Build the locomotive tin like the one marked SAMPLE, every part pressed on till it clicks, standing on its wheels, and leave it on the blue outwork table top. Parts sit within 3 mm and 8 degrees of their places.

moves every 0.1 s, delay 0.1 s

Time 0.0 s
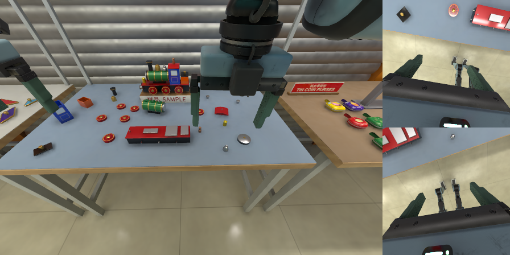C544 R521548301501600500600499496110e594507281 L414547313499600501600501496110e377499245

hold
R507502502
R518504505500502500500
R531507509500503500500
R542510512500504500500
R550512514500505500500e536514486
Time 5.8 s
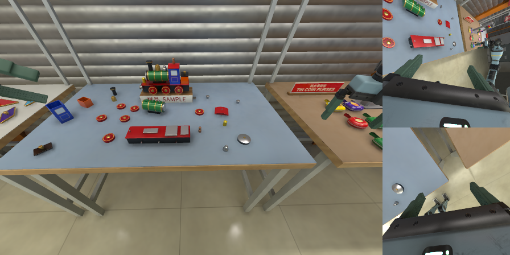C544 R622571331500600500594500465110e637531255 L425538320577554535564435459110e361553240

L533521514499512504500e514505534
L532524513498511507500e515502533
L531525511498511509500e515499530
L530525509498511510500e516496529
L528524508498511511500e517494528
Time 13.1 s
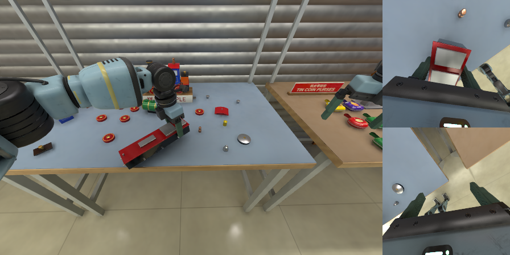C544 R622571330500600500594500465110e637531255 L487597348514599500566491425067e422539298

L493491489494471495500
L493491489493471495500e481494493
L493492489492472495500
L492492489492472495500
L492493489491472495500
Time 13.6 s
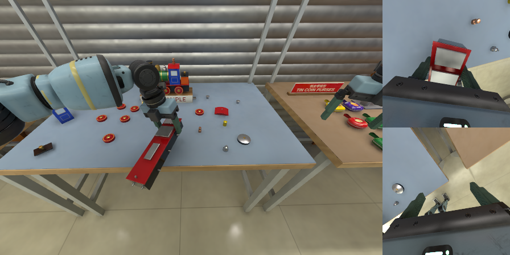C544 R622572331500600500594500465110e637531255 L484593342525597499593476472067e410538295

L492492488490472494500
L493493488490472495500e481496490
L493493488489472495500e481495489
L493492488489473495500
L492493489488473495500
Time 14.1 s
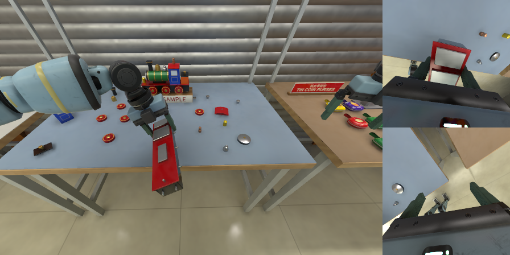C544 R622571331500600500594500465110e637531255 L479589336535593499590466529067e399537289

L492494489487473495500
L492494488487473494500
L492494488486474494500e482498487
L492494488486474495500
L492493488485474495500
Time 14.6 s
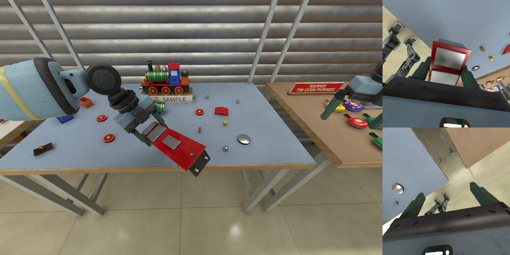C544 R622571331500600500594500465110e637531255 L475585329546589498559471576067e390537283

L492493488485475494500
L492494489485476495500
L493495490485479495500
L495497492488484496500
L497498494492489497500
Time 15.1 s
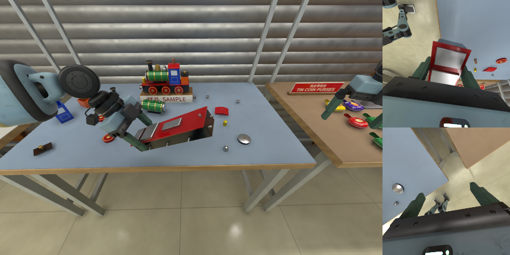C544 R622571330500600500594500465110e637531255 L471582323555583498515493599067e382537276

L498498497496494498500
hold
hold
L501500500500500500500
hold
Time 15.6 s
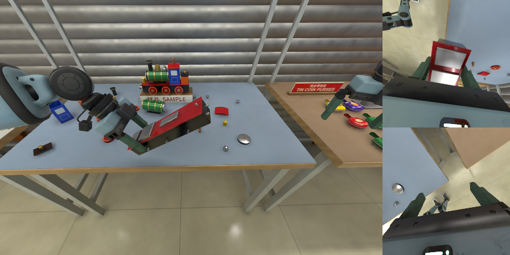C544 R622571330500600500594500465110e637531255 L470582322558582497504500600067e380537274

hold
hold
B505503501
B513508502
B522515502
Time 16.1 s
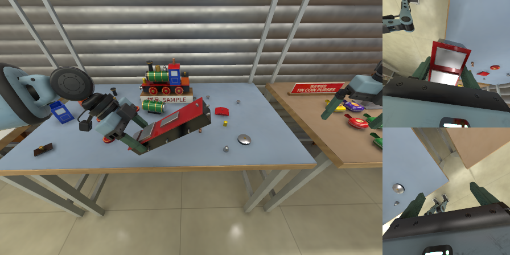C543 R622571331500600500594500465110e637531255 L470581322557582498504500600067e380537274

B530520503
L498500501 B538525505
Le500497500 B544529506
B549533506
B552535506
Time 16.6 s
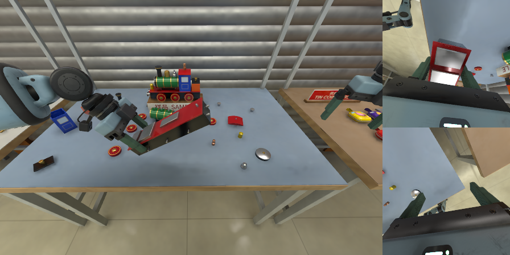C544 R622572331500600500594500465110e638531253 L470582322557582498504500600067e381537272

B553535507
B552535507
B551534506
B548532506
B543529506
